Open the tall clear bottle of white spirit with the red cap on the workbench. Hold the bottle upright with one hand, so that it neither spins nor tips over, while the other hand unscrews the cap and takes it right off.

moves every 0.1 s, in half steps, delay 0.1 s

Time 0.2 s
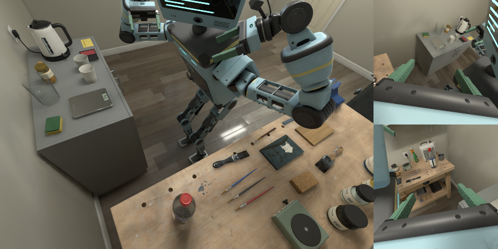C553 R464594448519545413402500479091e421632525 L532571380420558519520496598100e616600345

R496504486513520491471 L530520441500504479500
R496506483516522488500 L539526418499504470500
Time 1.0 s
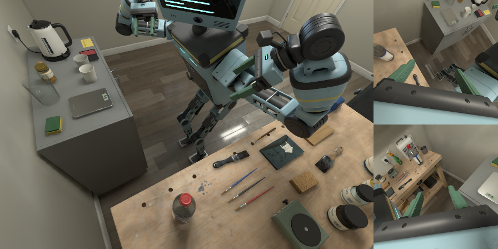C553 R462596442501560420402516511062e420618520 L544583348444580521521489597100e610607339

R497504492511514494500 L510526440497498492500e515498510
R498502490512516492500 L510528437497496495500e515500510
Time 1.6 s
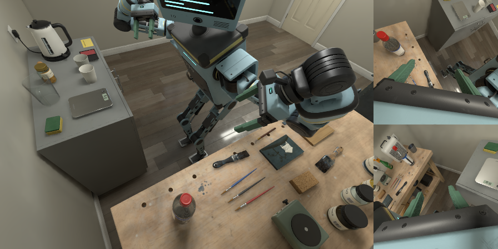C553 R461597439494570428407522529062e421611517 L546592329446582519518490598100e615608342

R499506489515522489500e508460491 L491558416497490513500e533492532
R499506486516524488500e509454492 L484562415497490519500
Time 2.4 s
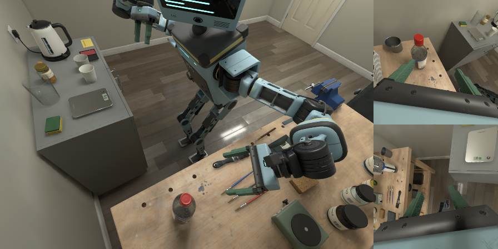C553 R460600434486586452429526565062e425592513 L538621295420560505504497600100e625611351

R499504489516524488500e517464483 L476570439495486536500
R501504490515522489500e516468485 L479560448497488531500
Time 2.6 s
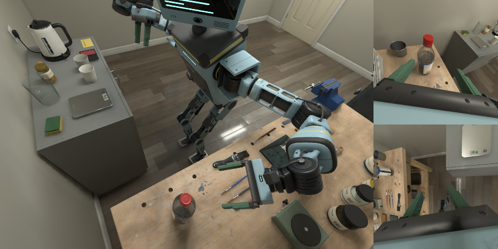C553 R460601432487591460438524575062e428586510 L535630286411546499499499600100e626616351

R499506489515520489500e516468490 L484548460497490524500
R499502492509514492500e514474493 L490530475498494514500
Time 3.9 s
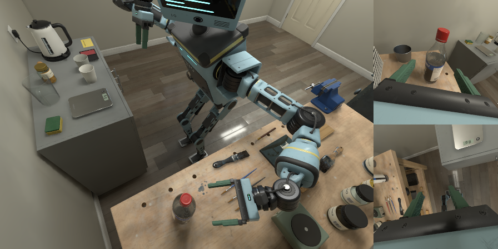C553 R460602430488594468448521583062e430582509 L529643280407536497497500600097e622620346

L435572499499510492497
L432568502498508493500
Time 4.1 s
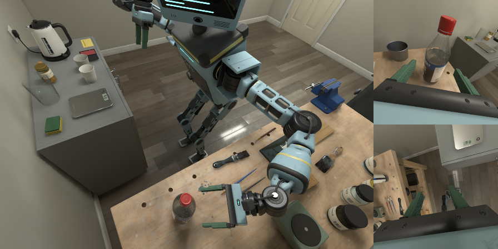C553 R460602430488594468448521583062e430582508 L523650279408538502502500600094e616620342

L438556504500506494497
L446542504
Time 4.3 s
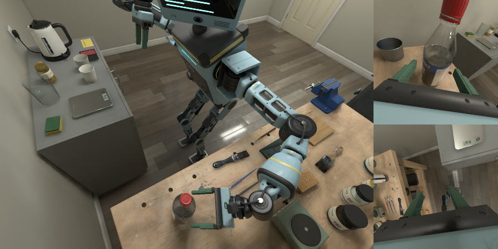C553 R460602430488594468448521583062e430582508 L513659280409541506506500600088e608621336

L458528503
L469518502500500500500
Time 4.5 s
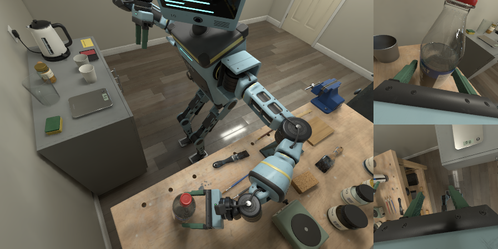C553 R460602430488594468448521583062e430582508 L508663280409542506507500600088e605622335

L483510501
hold
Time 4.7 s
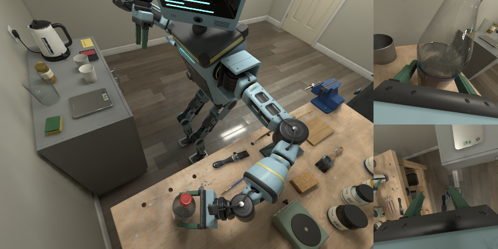C553 R460602430488594468448521583062e430582508 L505665281409542506507500600088e603622334

L502500501500500500497
L502498501500500500497
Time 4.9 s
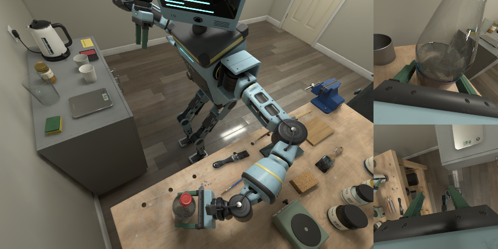C553 R460602430488594468448521583062e430582509 L504665280409542506507500600088e603622334

hold
hold
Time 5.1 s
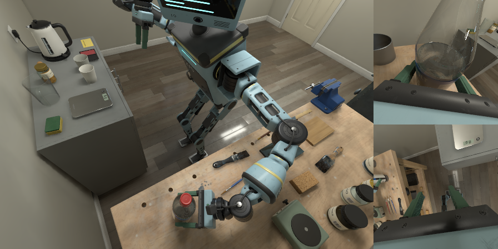C553 R460602430488594468448521583062e430582509 L505665281409542506507500600085e603622334

hold
L500500500500500500497
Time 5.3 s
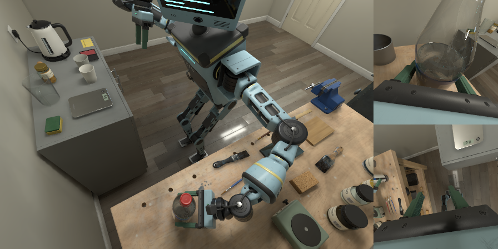C553 R460602430488594468448521583062e430582509 L505665281409542506507500600085e603622334

hold
L500500500500500500497
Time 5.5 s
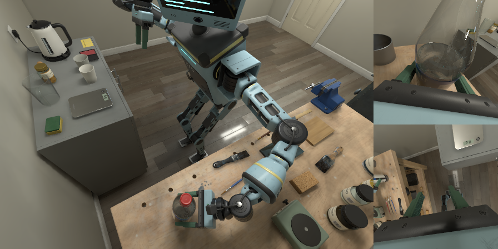C553 R460602430488594468448521583062e430582509 L505665281409542506507500600082e603622334

hold
L500500500500500500497
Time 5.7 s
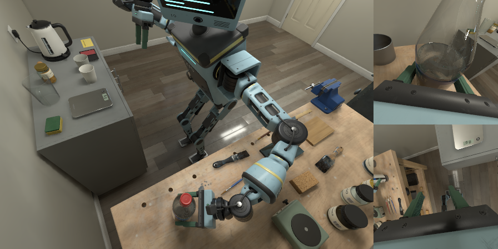C553 R460602430488594468448521583062e430582509 L505665281409542506507500600079e603622334

hold
L500500500500500500497
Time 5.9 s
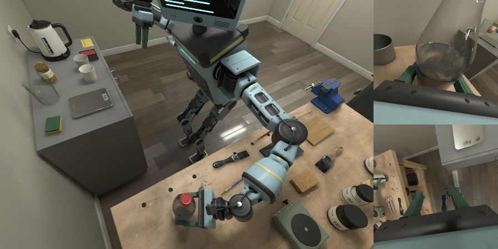C553 R460602430488594468448521583062e430582509 L505665281409542506507500600076e603622334

hold
L500502500500500500497
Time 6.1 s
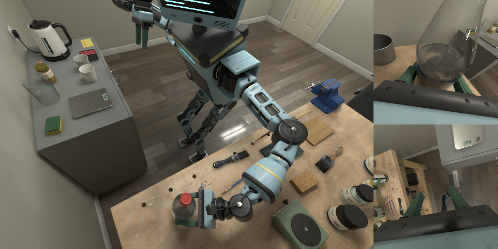C553 R460602430488594468448521583062e430582509 L505665280409542506507500600074e603622334

hold
L500494500500500500497
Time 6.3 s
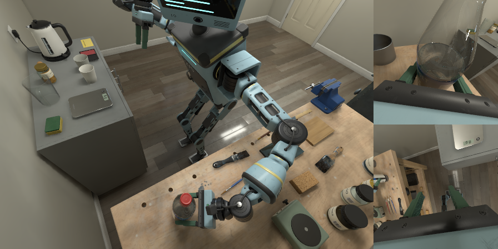C553 R460602430488594468448521583062e430582509 L505665280409542506507500600073e603622334

L500480500
L500464500500500500497
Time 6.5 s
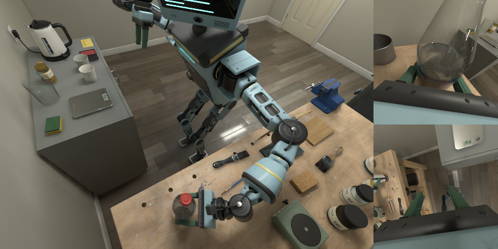C553 R460602430488594468448521583062e430582509 L505665281409542506507500600072e603622334

L500458500
L502466501
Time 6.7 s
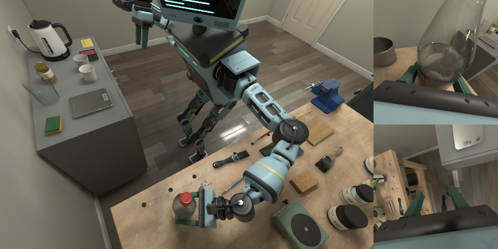C553 R460602430488594468448521583062e430582509 L505661280410542506507500600072e604622334

L502482501
L500494500499500502497
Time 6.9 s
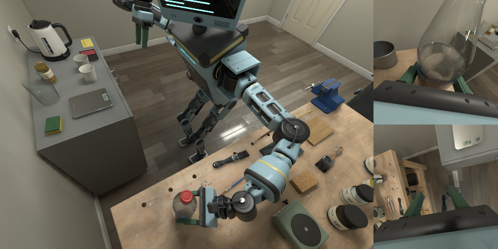C553 R460602430488594468448521583062e430582508 L505658281410542506507500600072e604621335

hold
hold
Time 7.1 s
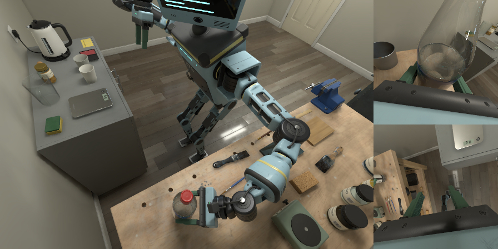C553 R460602430488594468448521583062e430582508 L505658280409542506507500600072e605621335

R500502494501508498500 L493494520500502500500
R499504486504516495500 L484492539500504500500
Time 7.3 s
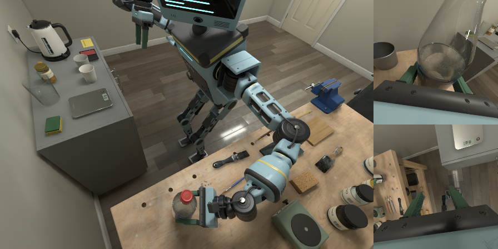C553 R460602430488594468449521583062e430582508 L505658281409542506507501600072e605621335

R499504480505520494500 L475488560500504500500
R498504477504522495500 L467486575502506501500
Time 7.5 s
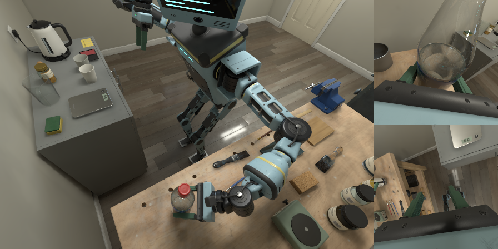C553 R460603427488595472457521588062e432580505 L501657288410542508509500600072e607621336

R498504477504522495500 L461486588502508501500
R500506479504522493500 L459486594500508500500e513502506
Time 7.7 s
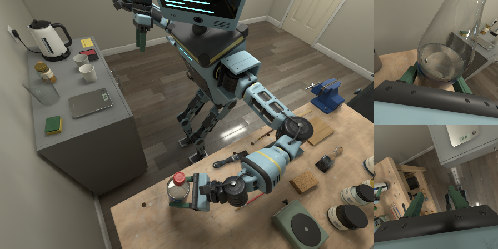C553 R460603425487596474465520592062e433579502 L497655297410542511512500599072e609620337

R500506479504522493500 L456486597500508500500e507502501
R497506479505522494500 L454486595500508500500e498500499
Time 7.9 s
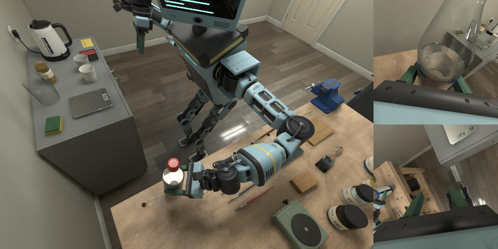C553 R459604422488597477474519595062e434579499 L492654308410542513515500599072e609621337

R498502477504522495500 L456486594500508500500e491498495
R498506477505524494500 L456492594502510501500e485502493
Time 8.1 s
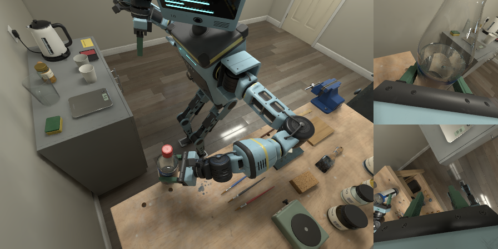C553 R459604421488597479480518596062e434578498 L489653316411542515517500599072e609621337

R500506479505522494500 L454492595502510501500
R500506479504522495500 L454494595500510500500
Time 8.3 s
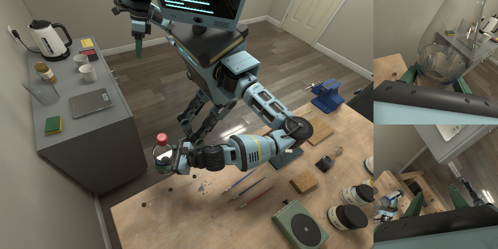C553 R459605418488598482489516598062e436578495 L484653326411542518520500598072e608621336

R498504477502522494500 L456494597500512500500
R500504479504522493500 L456494597502512501500
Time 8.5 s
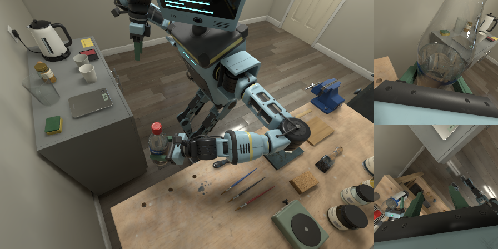C553 R459605415489598485500515599062e438577491 L477652339412542523525500597072e602621334

R500506479505522494500 L456498597502512501500
R498506477505522494500 L457498598500512500500
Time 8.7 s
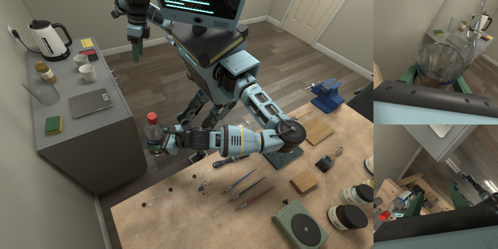C553 R459606413490599488509513599062e439577488 L473652349413542526529500596072e597622331

R498504477504522495500 L460500598500512500500e439502479
R500504479504522495500 L460502598500512500500
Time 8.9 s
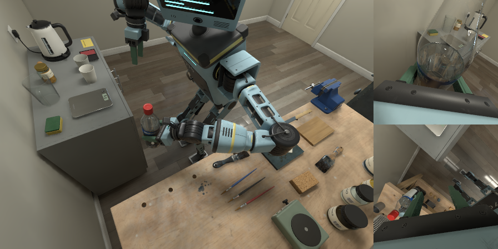C553 R459607411492599490515511598062e440577487 L469652358414542529532500595072e594623330

R501506477505522494500 L463504600500514500500
R498506477504522493500 L466508600500514500500
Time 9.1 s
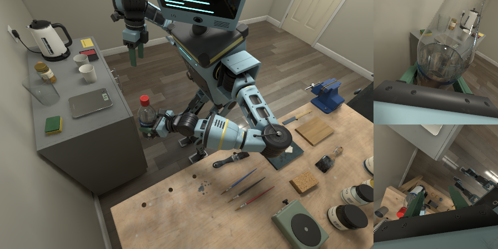C553 R459607408492599492524509597062e442577484 L465653368416542533537500593072e587623328

R498506477504522493500 L467508599502514501500
R500504479505522494500 L472510600500514500500e419520493
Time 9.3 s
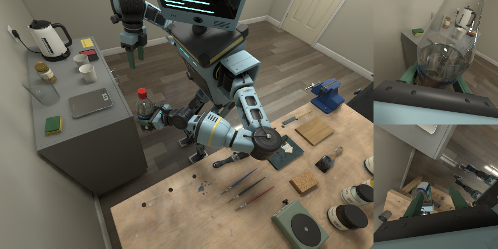C553 R458608406495600495532507595062e443577481 L461654379417542537541501591072e579625326

R501504477504522495500 L478510592500514500500e425522498
R501504477504522495500 L482508582500512500500e432524502
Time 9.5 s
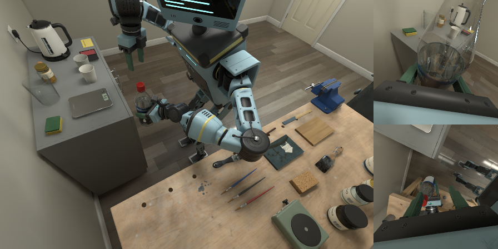C553 R458608403497600498542503591062e446577476 L457656392420542543547501588072e565628326

R501504480504520495500 L486508565500510500500e445522505
R500504484504516495500 L492506546500508500500e461514506
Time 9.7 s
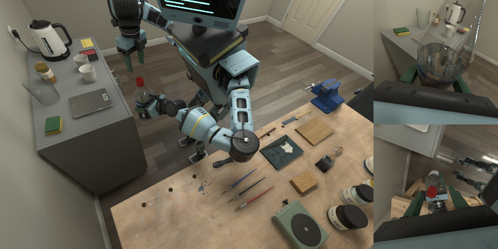C553 R458609400499600499549501587062e448578474 L456657400422542546551500586072e559631326

R501502490 L497504521e482508503
R500502497500502500500 L502500507e496502502
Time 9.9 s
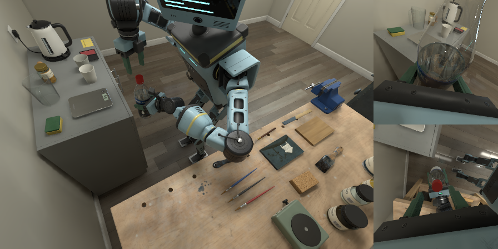C553 R458609399500600501552500585062e448578473 L455657403422542547552500585072e557632327

hold
hold
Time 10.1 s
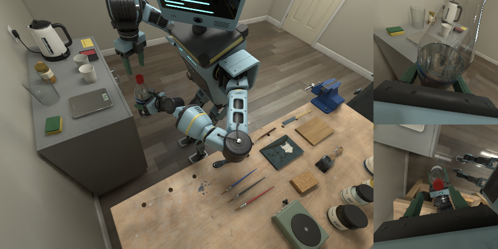C553 R458609399500600500552500585062e449578472 L455657403422542547552500585072e557632327

hold
hold
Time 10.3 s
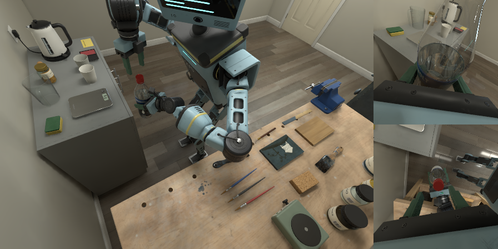C553 R458609399500600500552500585062e448578472 L455657403423542547552500585072e557632327

hold
R506522505498506499500
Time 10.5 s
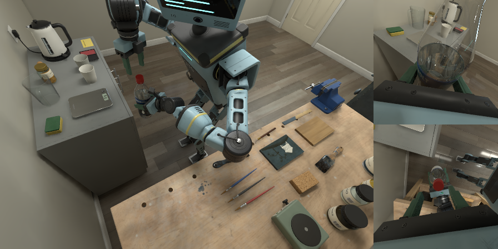C553 R458609399500600500552500585062e448578472 L455657403423542547552500585072e557632327

R509546508498510499500
R505554507500508500500
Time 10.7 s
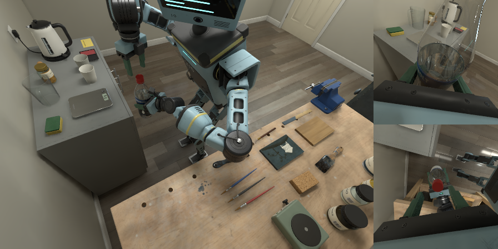C553 R459614400500600500555500583062e446580474 L455657403422542547552500585072e557632327

R503546503500504500500
R504536501
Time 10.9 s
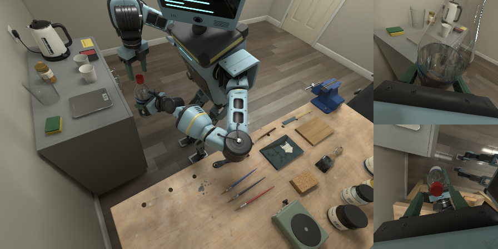C553 R460618400500600500557500582062e445581474 L455657403423542547552500585072e557632327

R502526501
R500514500
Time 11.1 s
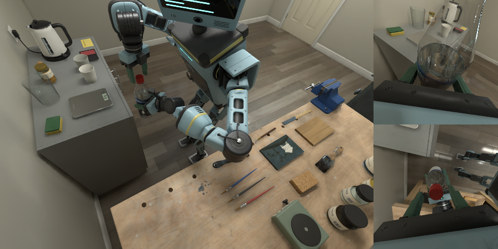C553 R460622400500600500557500582062e443583475 L455657403422542547552500585072e557632327

R500504500
L500498500
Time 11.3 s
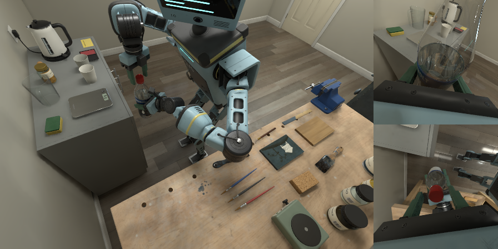C553 R460623400500600500557500582062e443583475 L455657403423542547552500585072e557632327

hold
R500498500500500500460
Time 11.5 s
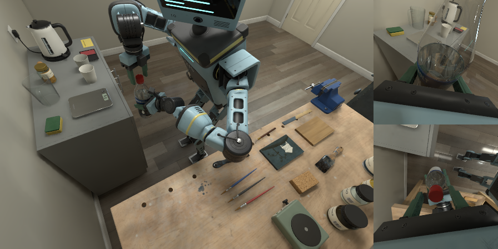C553 R460623401500600500557500582062e443583475 L455657403422542547552500585072e557632327

R500498500500500500460
R500500500500500500460
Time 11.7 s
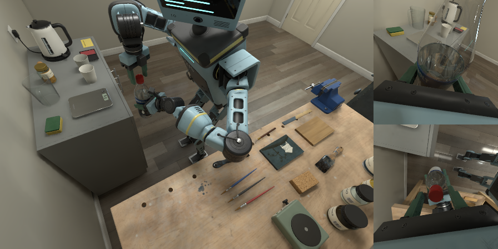C553 R460623400500600500557500582052e443583475 L455657403422542547552500585072e557632327

R502500501500500500460
R500500500500500500466
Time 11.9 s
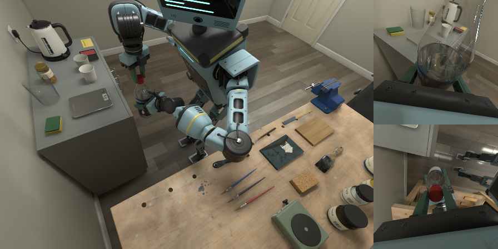C553 R460623401500600500557500582033e443583475 L455657403423542547552500585072e557632327

hold
R500500500500496500500
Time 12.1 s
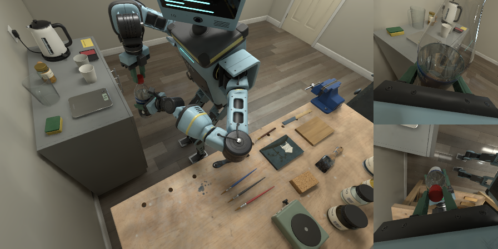C553 R460623401500600500557500582033e443583475 L455657403423542547552500585072e557632327

R500500500500478500500
R500500500500452500500
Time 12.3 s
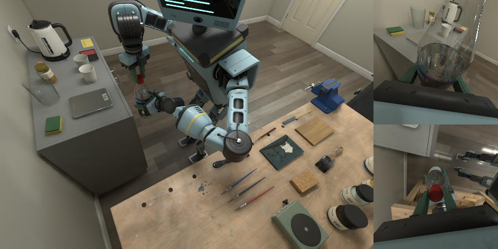C553 R460623400500600500555500583033e443583475 L455657403422542547552500586072e557632327

R502500501500418500500
R502500501500394503500 L503498503502506501500
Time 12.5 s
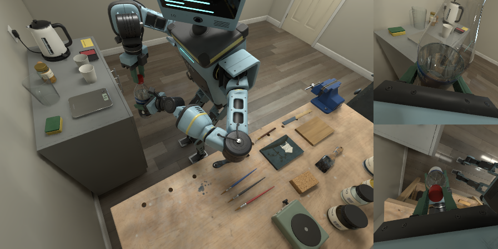C553 R460623400501600500528500596033e442585474 L455657403422542545550500586072e557633327

R502500501500384503500
R500500500499386502500 L502498501
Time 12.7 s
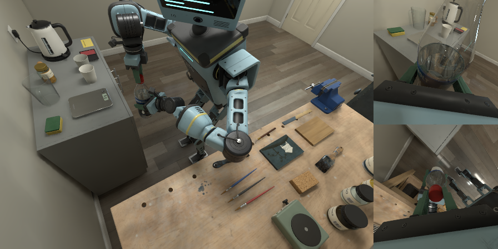C553 R460623400500600500496500600033e442586474 L455657403422542547552501586072e557633327

R499500502499388502500
R499500502499390502500
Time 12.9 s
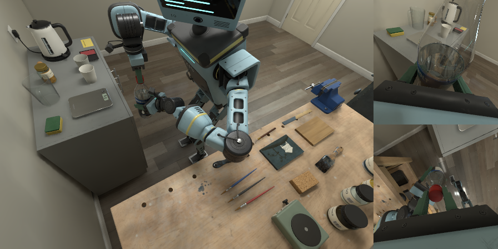C553 R460623400501600500455501589033e441588473 L455657403422542547552501585072e557632327

R499500502499390502500
R500500500499390502500
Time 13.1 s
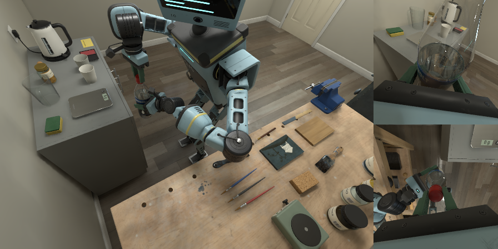C553 R460623400501600500423501564033e441590472 L455657403423542547553501585072e557632327

R500500500499390502500
R500500500499392502500e500498503
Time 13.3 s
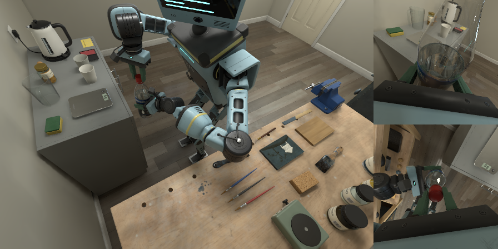C553 R460623400501600500404501527033e441592472 L455657403423542547553501585072e557632327

R500500500497394503500e502488504
R499498502497394503500
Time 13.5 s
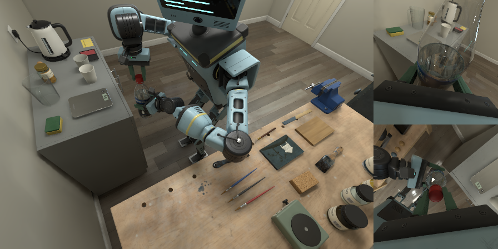C553 R460623400501600500403501477033e441591472 L455658403423542547553501585072e557632327

R499498502499394502500
R500500500499394502500e500496503
